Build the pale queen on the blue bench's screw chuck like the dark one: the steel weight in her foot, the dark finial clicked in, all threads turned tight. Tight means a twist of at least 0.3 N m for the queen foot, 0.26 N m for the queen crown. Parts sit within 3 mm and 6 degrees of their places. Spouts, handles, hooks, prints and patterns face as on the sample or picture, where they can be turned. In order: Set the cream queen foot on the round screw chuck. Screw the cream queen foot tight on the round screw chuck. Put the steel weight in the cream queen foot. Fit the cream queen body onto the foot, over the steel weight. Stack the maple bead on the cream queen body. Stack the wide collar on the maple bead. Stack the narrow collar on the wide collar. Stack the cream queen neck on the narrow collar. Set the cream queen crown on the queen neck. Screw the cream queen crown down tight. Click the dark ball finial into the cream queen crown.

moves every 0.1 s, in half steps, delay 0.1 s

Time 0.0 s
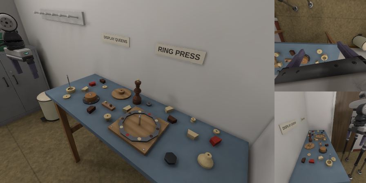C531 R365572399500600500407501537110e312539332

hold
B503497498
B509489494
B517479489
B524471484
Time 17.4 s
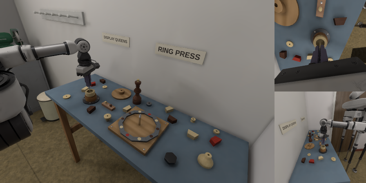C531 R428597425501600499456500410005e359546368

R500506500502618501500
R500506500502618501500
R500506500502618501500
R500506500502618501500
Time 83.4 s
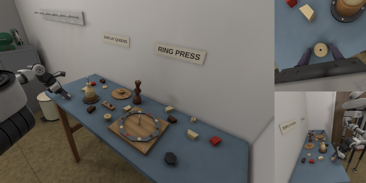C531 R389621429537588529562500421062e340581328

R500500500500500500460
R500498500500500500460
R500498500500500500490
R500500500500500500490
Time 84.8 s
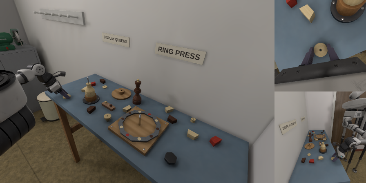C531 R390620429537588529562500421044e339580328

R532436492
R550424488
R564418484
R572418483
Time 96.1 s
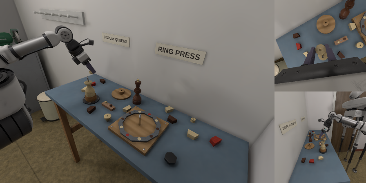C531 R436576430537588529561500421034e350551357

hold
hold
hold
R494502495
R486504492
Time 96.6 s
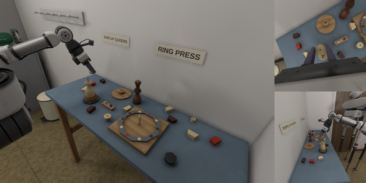C531 R435576430537588529561500421034e350551357

R480506487
R478506483
R478508483
R483508486
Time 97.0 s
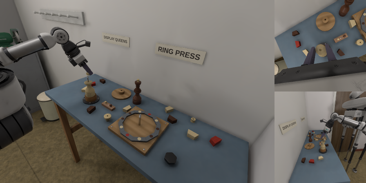C531 R431577427537588529561500421034e346553352

R491508493
R494506498
R498506499
R498506499
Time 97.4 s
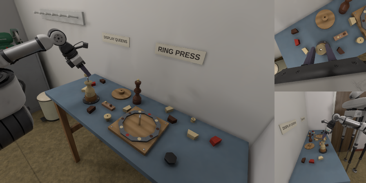C531 R430579426537588529561500421034e345554351

R500508500
R500510500
R500512500
R500514500
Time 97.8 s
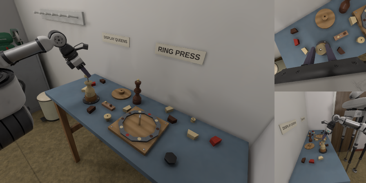C531 R430581426537588529561500421034e345555350

R500516500
R500520500
R500528500
R500534500
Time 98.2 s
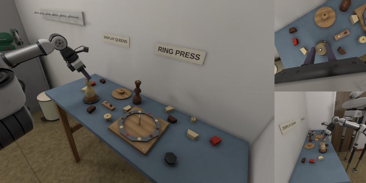C531 R430585425537588529561500421034e345557350

R499528502e500520497
R499518502e500520497
R500508500e502508501
hold
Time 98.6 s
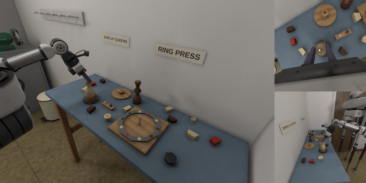C531 R430589426538588529561500421034e345561349

hold
hold
R500506500499500502515
hold
hold
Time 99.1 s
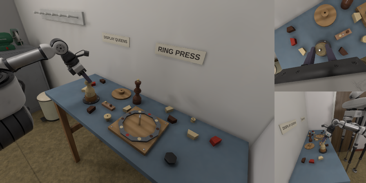C531 R430589426537588529561500421038e345560350

hold
R500500500
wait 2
R500488500
R504474498
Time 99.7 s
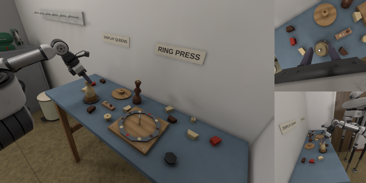C531 R430589426537588529561500421049e345560350

R517454491
R538446481
R566468468
R589500456500500500497
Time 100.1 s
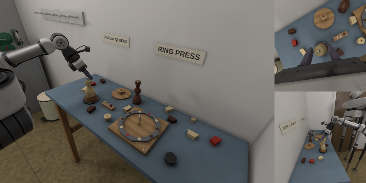C531 R435580423537588529562500421049e347554354

R598522450
R600526451
R600528451
R600528451
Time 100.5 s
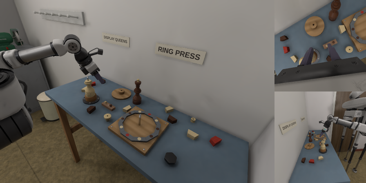C531 R455584413537589529562500421046e355551364

R600528451e561500561
R600528454e570498563
R603528457501500498500e580496563
R604526462501500498497e587494561
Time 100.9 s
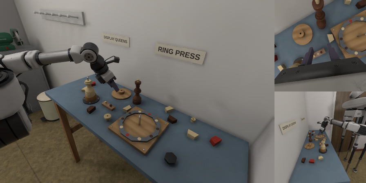C531 R477590404537589529562500421046e369550377

R607524465e598500560
R607526468500500500496
R606528469
R606524472
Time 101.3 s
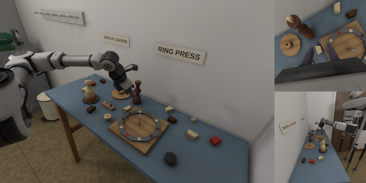C531 R499596397536589529562500421042e392550389

R608524476
R610524477
R609524479
R609524482500500497500
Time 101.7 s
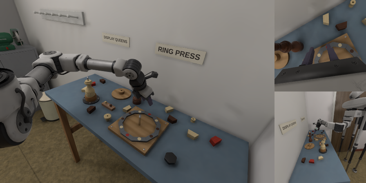C531 R522601392536589529562501421042e416551394

R610524483
R611524486
R610524487
R610522487
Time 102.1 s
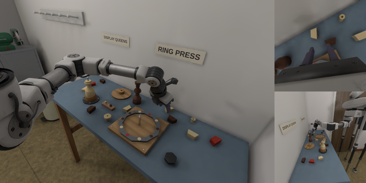C531 R545606389537588529562500421042e439554393

R610522487
R610522487501502498497
R600522490
R587518493
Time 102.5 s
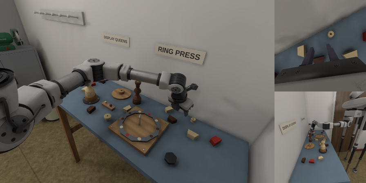C531 R568611387537588529561500421042e461557386

R562510496
R538504497
R517500501
R506500502
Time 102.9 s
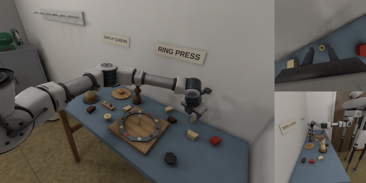C531 R579614386537588529561500421041e469558382

hold
R499502502
hold
hold
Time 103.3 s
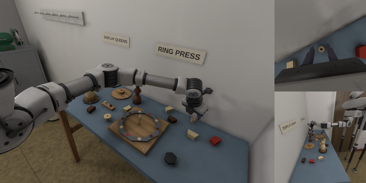C531 R580614386537588529561500421039e469558382

hold
R500508500
R500516500
R501526498
R500530497
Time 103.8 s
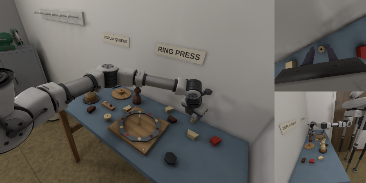C531 R580616386537588529561500421039e469559382

R498528499
R499520502
hold
R500502500
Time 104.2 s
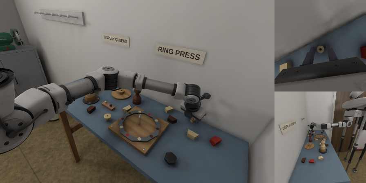C531 R579621386537588529561500421039e469561382

R501500498500500500461
hold
R500500500
hold
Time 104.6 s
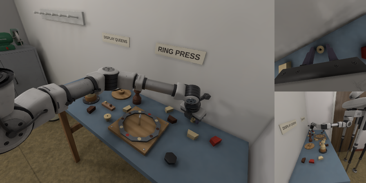C531 R580621386537588529561500421026e469561381

hold
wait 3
R497490500500498500500
R493476502
R474460507500494500500
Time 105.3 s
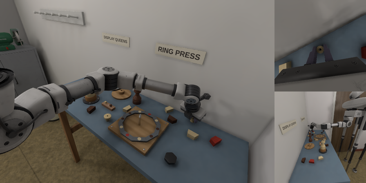C531 R579620386537588529562500421023e469560382

R450452514499488502500
R425452520500484500500
R407456524500482500500
R400458526499480502500
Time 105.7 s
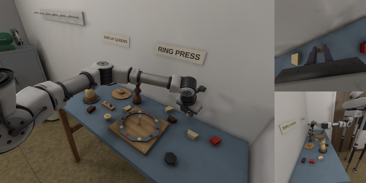C531 R567610389535588533568500427023e457555388

R399460527499478502500
R398462526499478502500
R396462528500478500500
R396462528500478500500
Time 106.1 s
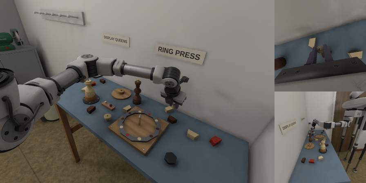C531 R546602394530588537579500438023e440550393

R396464528499478502500
R398464526499478502500
R396466528499478502500
R395468526499480502500
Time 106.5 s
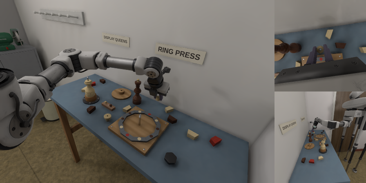C531 R525594399524588541587499451023e421546394

R394470528500480503500
R394472528502478501500
R394474528500478500500
R394476528500478500500
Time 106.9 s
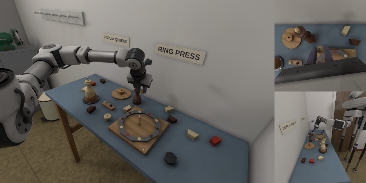C531 R503588404517588545594500465023e402543391

R394478528499478502500
R392480527499478502500
R392480527500480500500e415504463
R392482527500480500500
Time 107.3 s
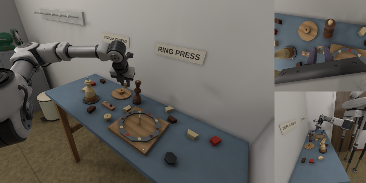C531 R480583410510588546598500480023e383542384

R392484527499478502500
R392486527499478502500
R392484527500478500500
R392486527500478500500
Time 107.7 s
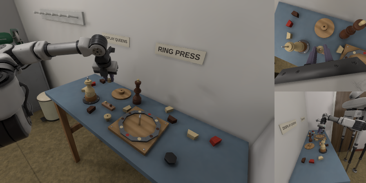C531 R457580415503588547600500495023e366543374

R393486525502480501500
R402488524502482501500
R417490521499484502500
R440492514499488502500
